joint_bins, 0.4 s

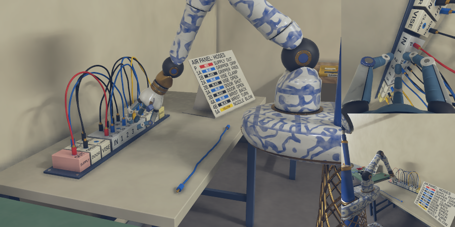R joints -9 40 -10 116 -21 -12 39, 616 -2 111, 58 -1 -81, 78 -25 57, 24, tips 0 -20 147, 18 10 147, -17 10 147. Torso joints 597. Base. Camera 110 1279 530, 27 -92 -27, -96 -27 -3

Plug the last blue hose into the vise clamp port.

180 112 188 149 126 142 159 43 128 128 128 128 128 128 128 128 128 128 128 128 128
